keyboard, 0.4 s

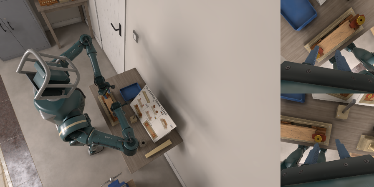R -47 1198 424, 7 99 9, 79 0 -61, 48. L -156 1205 597, 20 98 -8, -36 0 -93, 48. Base. Camera 2189, 9 88 46, 99 -10 0

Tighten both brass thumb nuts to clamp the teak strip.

R> a26 f34 w25 k5 j3 L> a24 f26 w39 i3 q8 j9
